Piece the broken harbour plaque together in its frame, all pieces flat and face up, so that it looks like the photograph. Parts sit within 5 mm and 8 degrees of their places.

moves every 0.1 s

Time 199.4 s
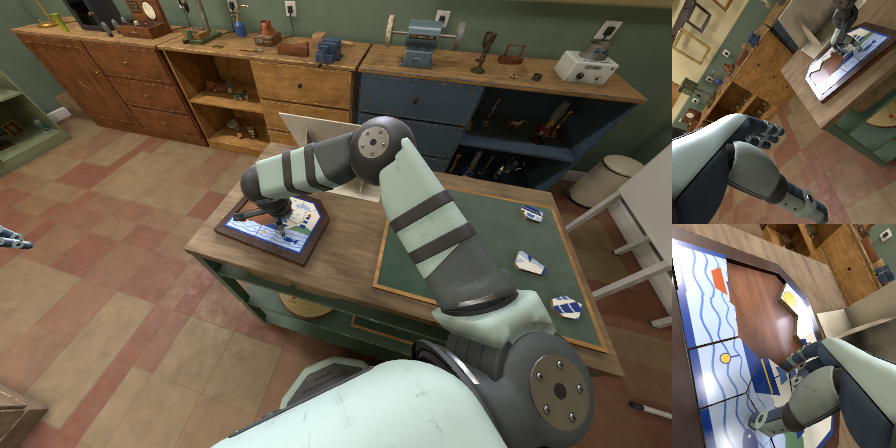C553 R460634350504599484488516598041t513503605i513576605m505537560r492534553e516547316 L378573284500600500484500401080t513510603i518411604m503410605r489410602e381546202 E479553

Rm500500502
hold
R501496499501500500500
R501488499502500501500
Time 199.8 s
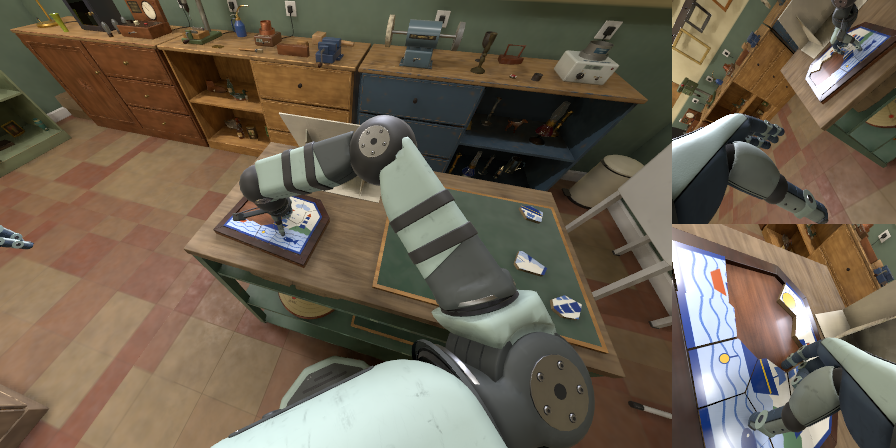C553 R460633350504599485488515598041t513503605i513576605m505537562r492534555e516547316 L378573284500600500484500401080t513510603i518411604m503410605r489410602e381546201 E479553

R509480500503502501500
R524476503503505500500
R540479506503509500500
R556488509503512500500
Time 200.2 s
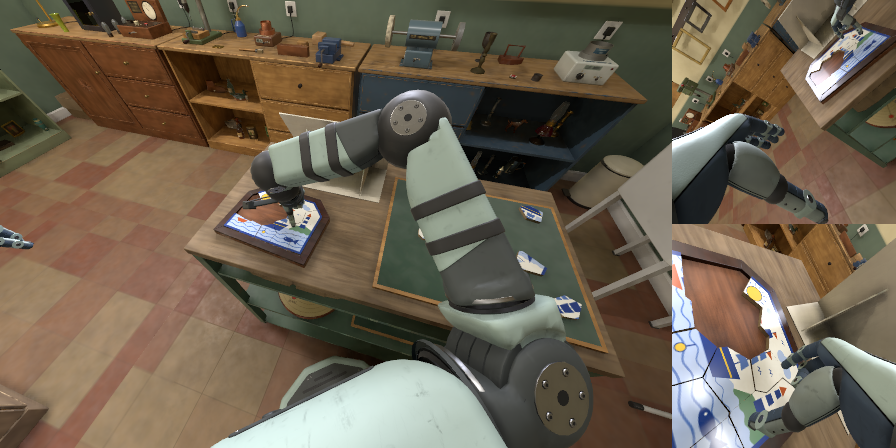C553 R473624353503599490498510599041t513503605i513576605m505537562r492534555e524539316 L378573284500600500484500401080t513510603i518411604m503410605r489410602e381546202 E479553

R565496511502514499500e544492508
R568500512501515499500e545497508
R568501511501515499500e543495503
R567501510501515499500e538490496
